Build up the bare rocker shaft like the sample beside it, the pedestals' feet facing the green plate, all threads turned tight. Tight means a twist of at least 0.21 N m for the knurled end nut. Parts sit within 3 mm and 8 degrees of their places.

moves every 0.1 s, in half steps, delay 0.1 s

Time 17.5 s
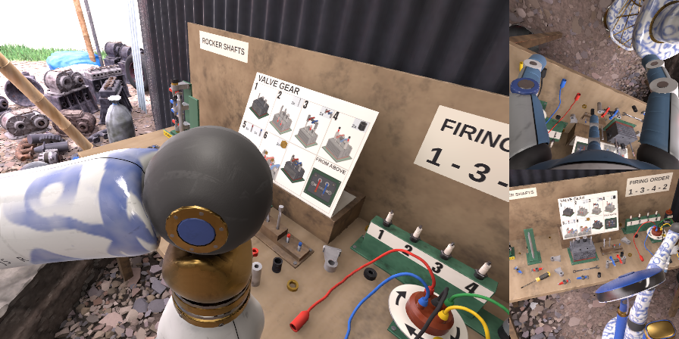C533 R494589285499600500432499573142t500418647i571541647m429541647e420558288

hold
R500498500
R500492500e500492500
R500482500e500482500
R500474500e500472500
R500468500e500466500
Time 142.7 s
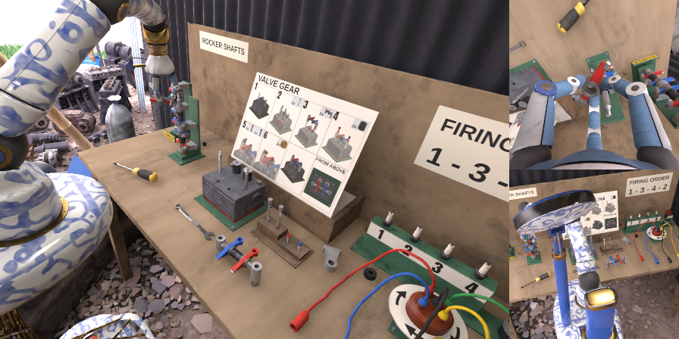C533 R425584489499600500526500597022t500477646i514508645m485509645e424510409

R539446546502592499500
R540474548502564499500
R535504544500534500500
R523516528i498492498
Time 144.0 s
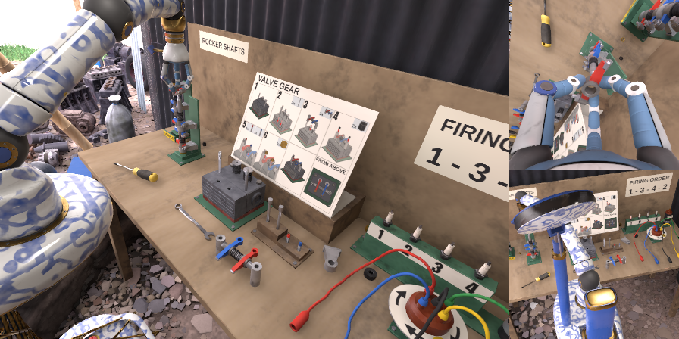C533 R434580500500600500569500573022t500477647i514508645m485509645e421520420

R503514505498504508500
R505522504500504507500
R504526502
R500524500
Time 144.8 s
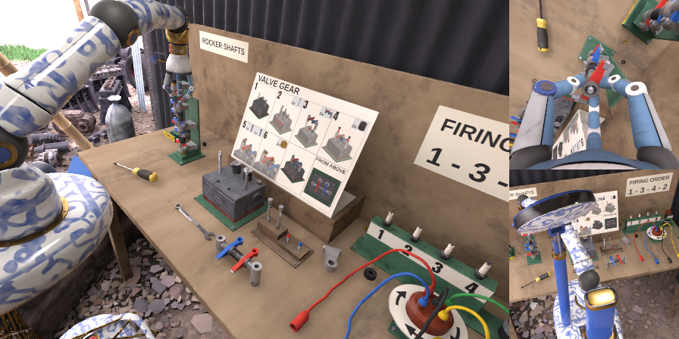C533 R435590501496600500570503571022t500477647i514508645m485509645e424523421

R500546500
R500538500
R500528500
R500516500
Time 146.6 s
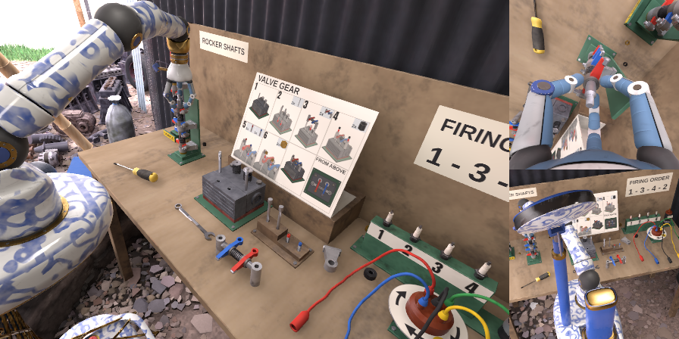C533 R435592501496600500570503571032t500472646i519510646m481511646e425523421

R487428480t500497500
R477434453498496501500i504503500m496502500
R484458415500494500500m498501500
R499488387499490498500i501501500
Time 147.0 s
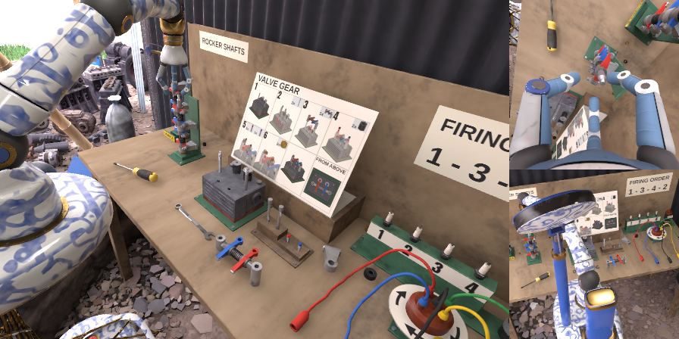C533 R432579492496600501569502573046t500468647i527515646m473515646e424511411

R518510372499488498500e511422391
R532520375500488500500e508440397
R544530379500488500500e504454410
R550536385497490499500
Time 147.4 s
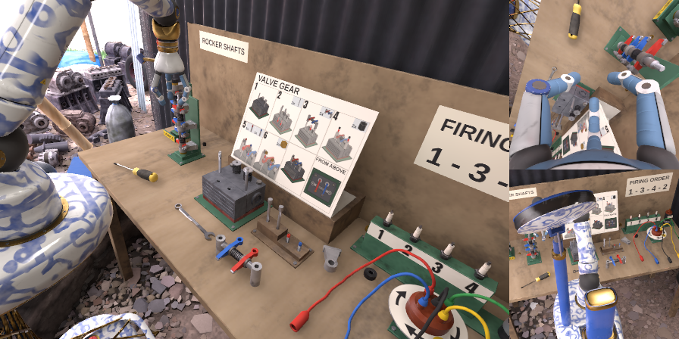C533 R438583466498600501562501578047t500468647i527516646m473516646e425497389

R554544392497490499500
R553550404499492498500
R539544435
R521532465
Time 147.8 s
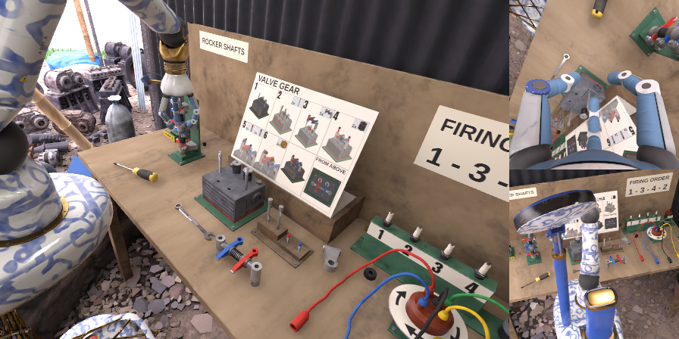C533 R448593447498600501558500582047t500468647i527516646m473516646e425493378

R509518487
hold
hold
hold
B502497500
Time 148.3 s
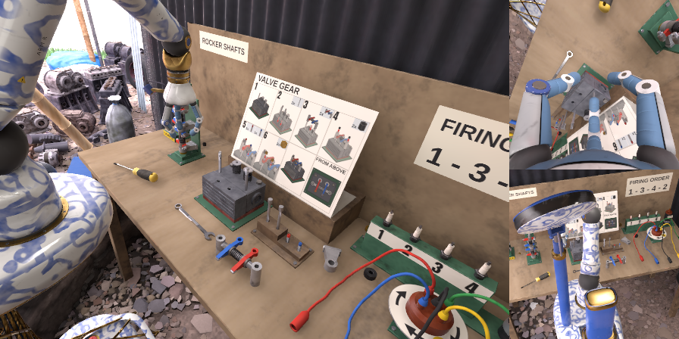C533 R449595445498600500558501582047t500468647i527516646m473516646e425493378

B509489500
B518478500
B527468500
B534460500
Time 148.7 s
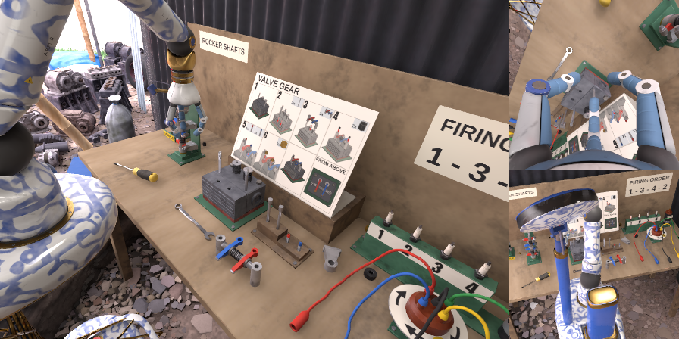C533 R456595444499600500558501582047t500468647i527516646m473516646e436493377

B538455500
B539453500
B537455500
B533460500
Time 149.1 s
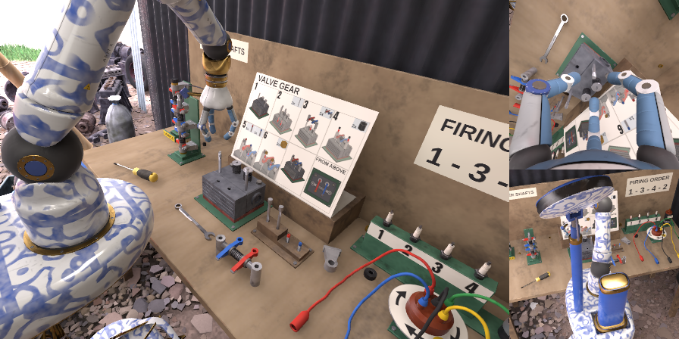C533 R481595442498600500558501581047t500468647i527516646m473516646e461493374

B527468500
B519478500
B509489500
hold
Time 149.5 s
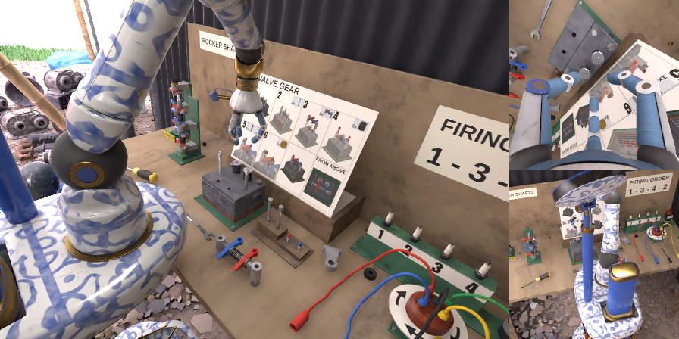C533 R497595440498600500558501581047t500468647i527516646m473516646e474493372

hold
hold
hold
hold
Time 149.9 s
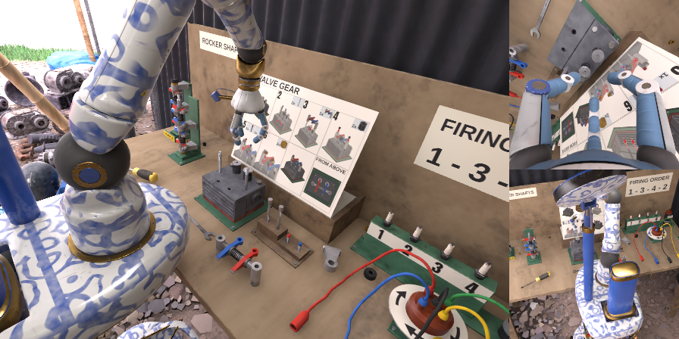C533 R497595440498600500558501582047t500468647i527516646m473516646e474493372

hold
R522508474
R546518449
R567528423
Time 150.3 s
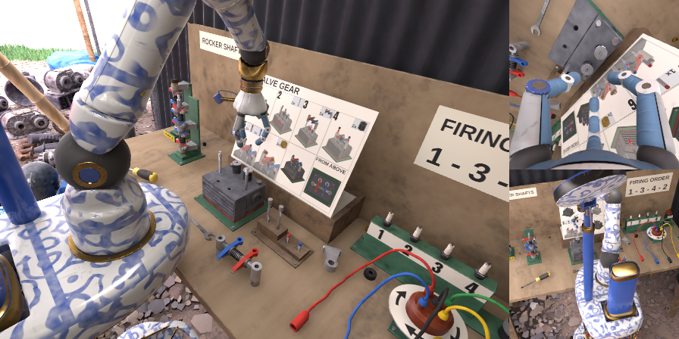C533 R501597435498600500558501581047t500468647i527516646m473516646e475493370

R579534411
R583536407499494498500
R583538404499488498500
R583540404499484498500e541520452
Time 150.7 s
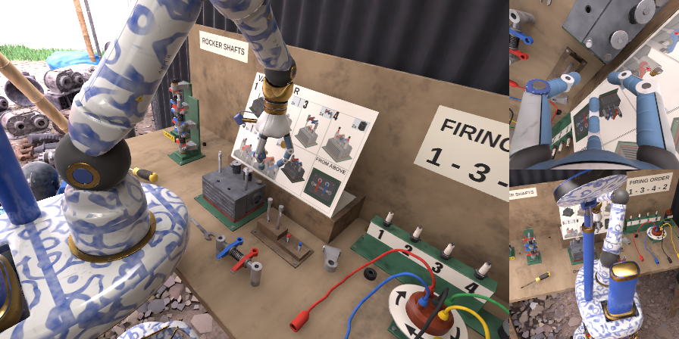C533 R518604416498600500554501584047t500468647i527516646m473516646e480495362

R583542407499482498500
R583544407499480498500
R581548408499480498500
R579552409501480497500
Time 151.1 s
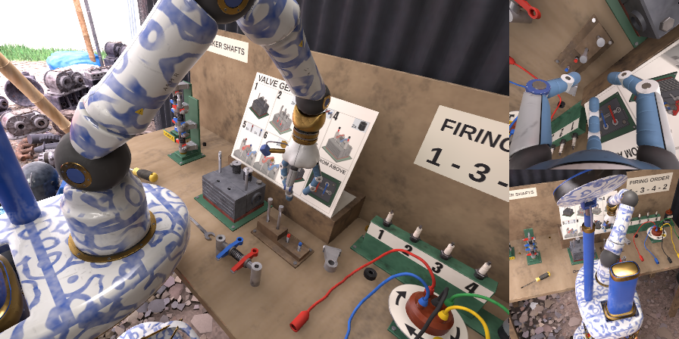C533 R536614396498600500542500591047t500468647i527516646m473516646e490501352

R578556410500482496500
R575562414498484497500
R571566421499486498500e548562457
R557570437499492498500e544560465
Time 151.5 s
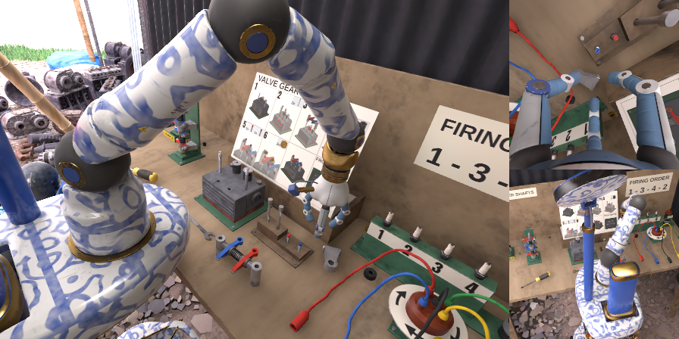C533 R552627378499600500530500595047t500468647i527516646m473516646e500513343

R539566454
R521546477
R509526492
R502510499
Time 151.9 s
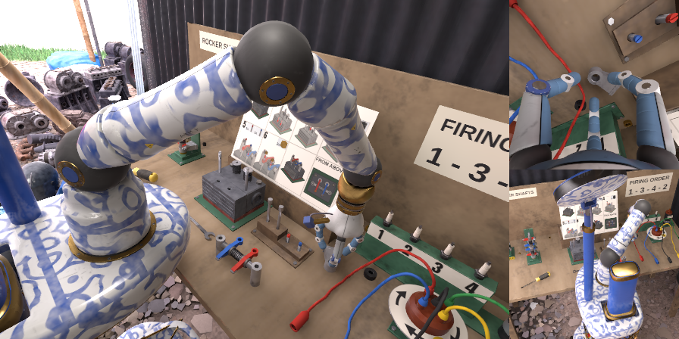C533 R558637372499600500529500596047t500468647i527516646m473516646e506521340

hold
R499500503
hold
hold
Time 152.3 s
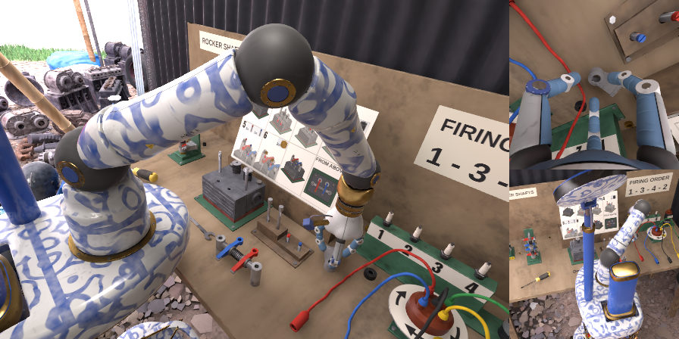C533 R558638372500600500530500595047t500468647i527516646m473516646e506521340

hold
R503518505500498500500
R506536510500496500500
R505544508500496500500
R502542503
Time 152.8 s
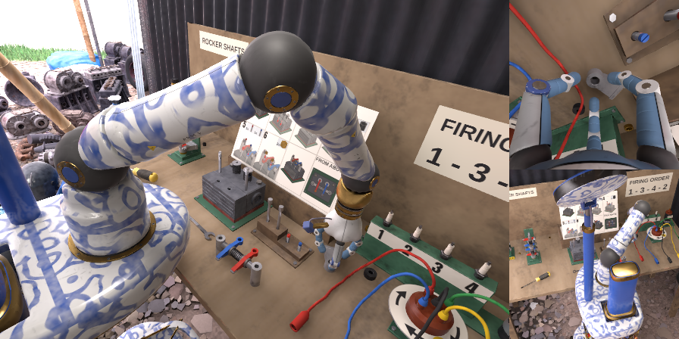C533 R558643373500600500528500596047t500468647i527516646m473516646e509525341

R500532500
R500518500
R500506500
hold
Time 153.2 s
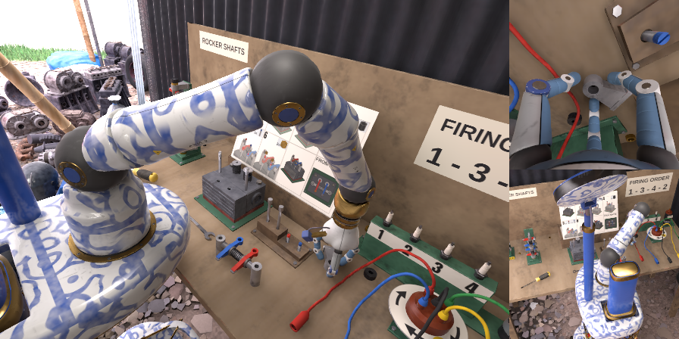C533 R559649373500600500528500596047t500468647i527516646m473516646e510528342

hold
hold
Rt500505500i496498500m504498500
hold
Rt500505500i496498500m504498500
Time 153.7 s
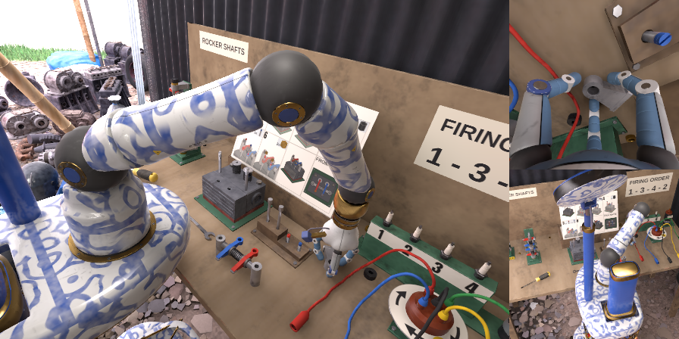C533 R558649373500600500528500596041t500472647i525514646m475514646e510528342

Rt500505500i496498500m504498500
Rt500505500i496498500m504498500
Rt500505500i496498500m504498500
R500500500t500505500i496498500m504497500
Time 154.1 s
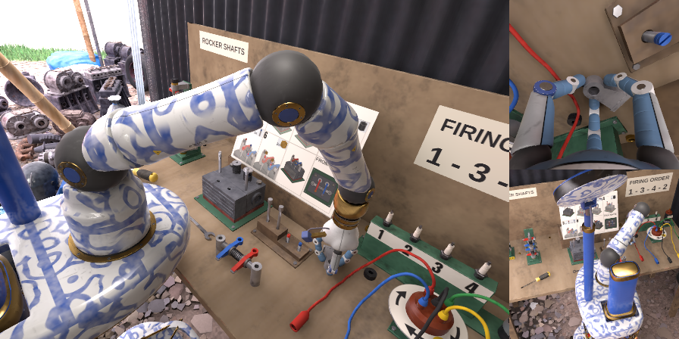C533 R558649373500600500528500596031t500477647i521512646m479512647e510528342

Rt500501500i496498500m501499500
Rt500504498i495497498m505497498
Rt500509496i489493494m512493494
Rt500513494i484491491m517491491
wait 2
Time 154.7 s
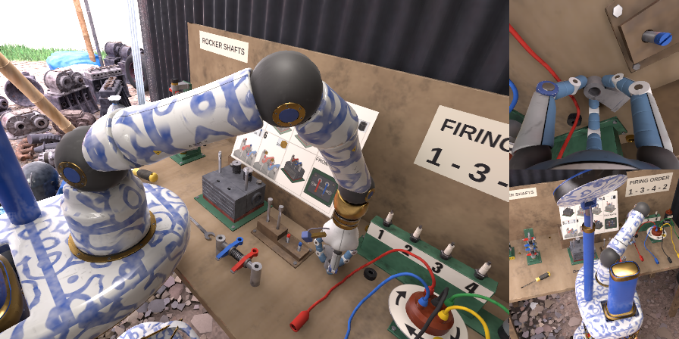C533 R558649373500600500528500596027t500480646i519511646m481511646e510528342

hold
R499482498
R492462495
R474432493
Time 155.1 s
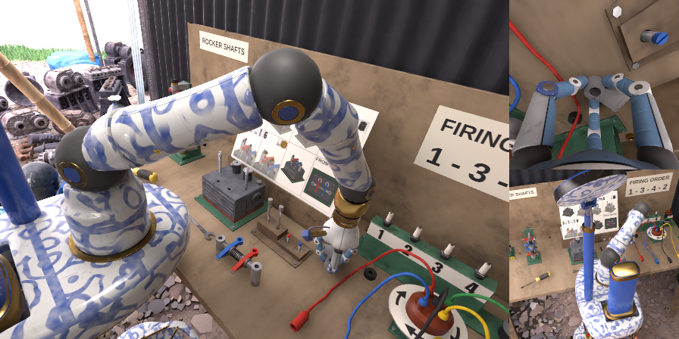C533 R558645373500600500528500596026t500480646i519511646m481511646e509525342

R453410494
R436400503500502500500
R423402521501504502500e428416499
R417410537501506502500e426424507
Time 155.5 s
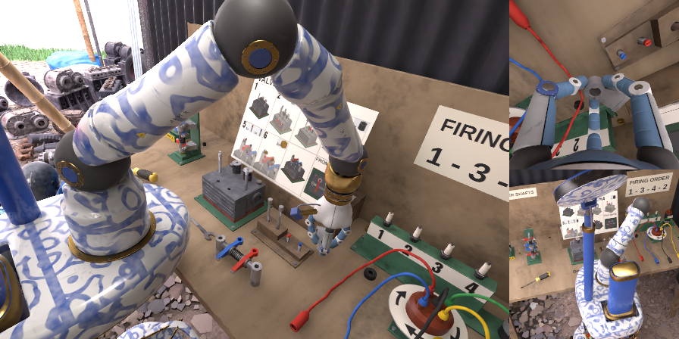C533 R546626374501600500529500596026t500480646i519511646m481511646e496508340

R413418546501508502500
R412426556499510503500
R412432563499510503500
R414436570501510502500
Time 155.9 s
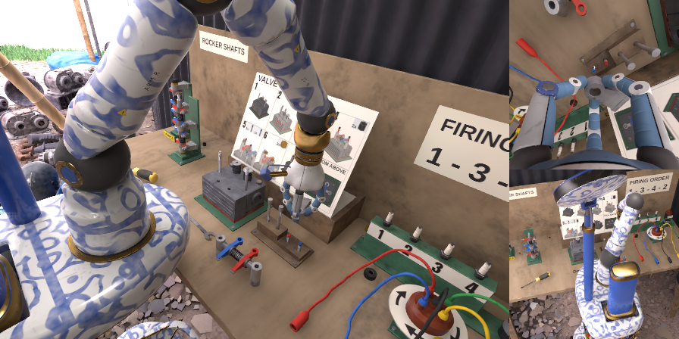C533 R528610385501600499535500594026t500480646i519511646m481511646e479494346

R414440574502510503500
R413444580502512503500
R415446583501512502500
R416448585501512502500
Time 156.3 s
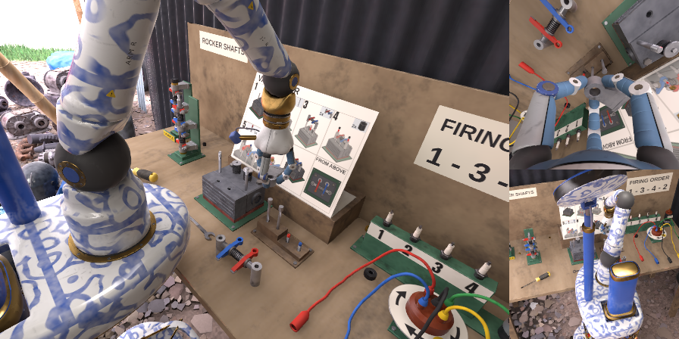C533 R510598400501600500543500590026t500480646i519511646m481511646e464486354

R419452588501512502500i485493492
R421454591502512503500
R420456594502512503500
R420458594501512502500e497502518
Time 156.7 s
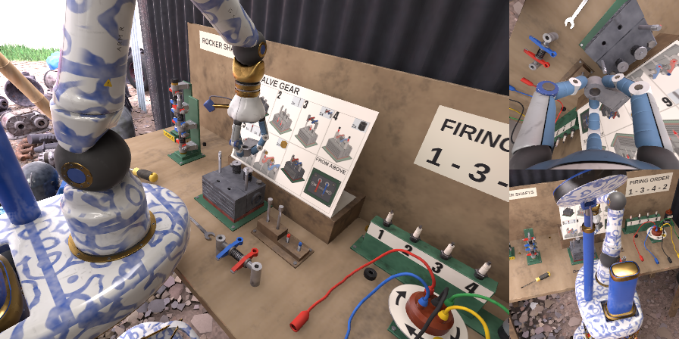C533 R493588419501600500550500586026t500480646i518511646m481511646e455484360

R421460596501512502500e512506523
R425462598501512502500
R426464600501512502500
R426468600501512502500
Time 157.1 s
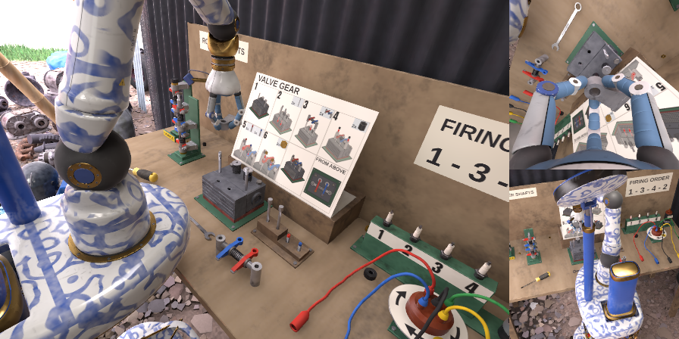C533 R477580439501600499558501582026t500480646i518511646m481511646e459486367

R426470600503510501500
R427472601503510501500
R430474602501510502500
R430476602501510502500
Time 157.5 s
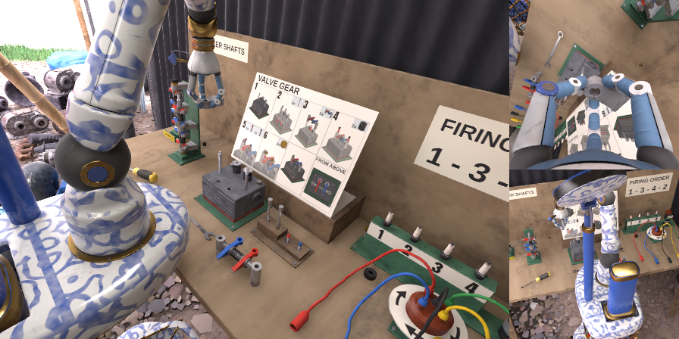C533 R462574460500600499564501577026t500480646i518511646m481511646e464492382

R431480604503510501500
R431484604503508501500e492552595
R431490604503508501500e481560600
R432500605502506499500
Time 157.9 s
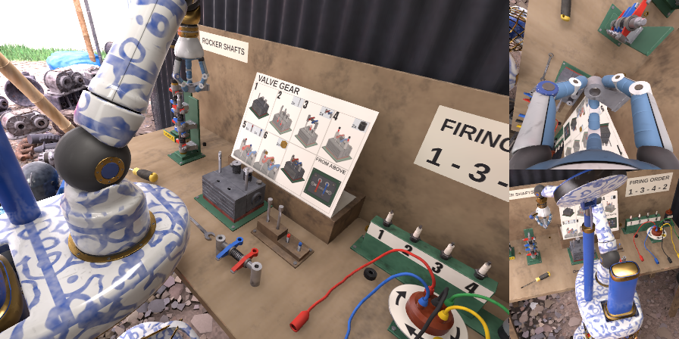C533 R447571482500600499569501572026t500480646i518511646m481511646e462503403

R432510601502504499500
R445526581
R462538555
R481530529t500510496i484494493
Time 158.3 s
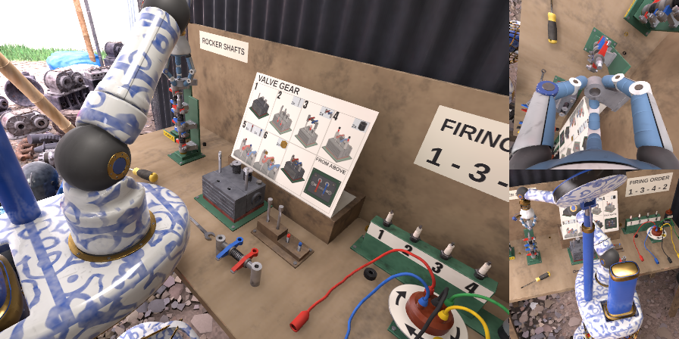C533 R435576499500600498571501571026t500480646i518511646m481511646e451517420

R493518512
hold
hold
hold
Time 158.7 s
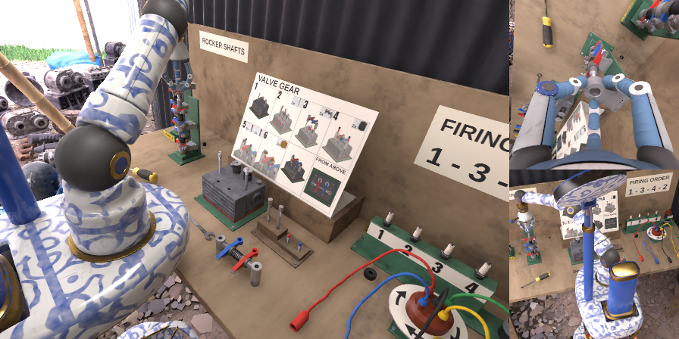C533 R434579501500600499571500571026t500480646i518512646m481511646e451519421

hold
hold
R501508497504500495500
R498518494506498494500
R497524492504498495500
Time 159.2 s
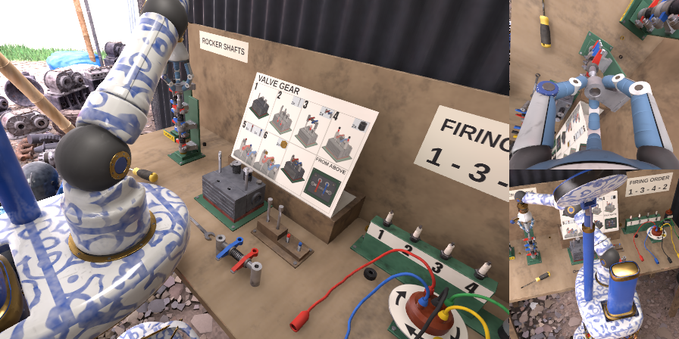C533 R434581500502600501570497571026t500480646i518512646m481511646e451517420

R500528496502498496500i485492493m517492492
R499530498
R500530500
R500530500
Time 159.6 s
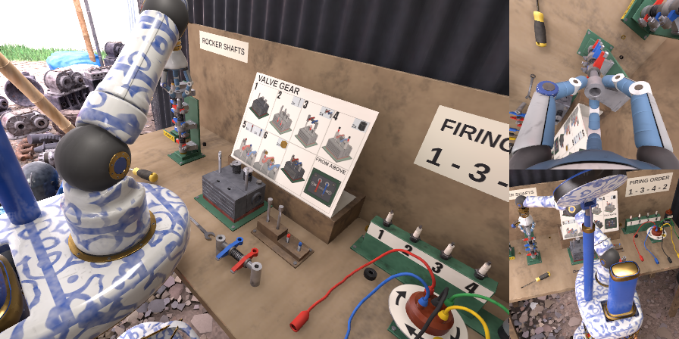C533 R434587500504600502569495572026t500480646i519511646m481512646e452517420

R502532499
R500532500
R500528500e509510503
R500518500i483493492
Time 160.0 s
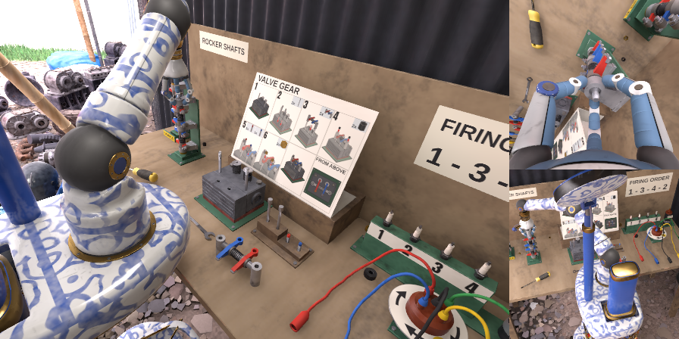C533 R434594500504600502569495572027t500480646i519511646m481511646e453519421

R501510497
hold
hold
hold
hold
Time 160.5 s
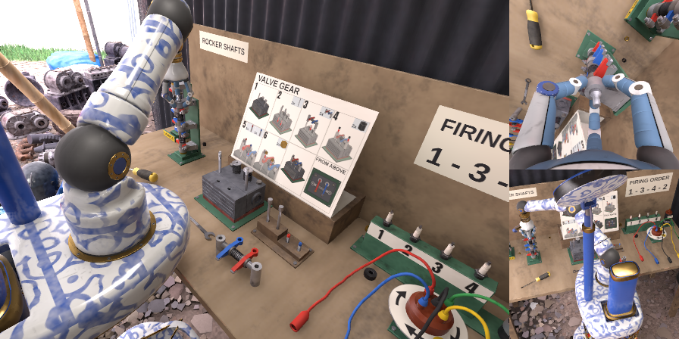C533 R434595499504600503569495572026t500480646i519511646m481512646e454519421

hold
R500504500t500506498i487495494m513493494
Rt500492503i502503502m498502502
Rt500467507i524515506m476514506
Rt500447503i540523504m461522504
Rt500453499i541522500m459522500
Rt500471495i530516495m470516495
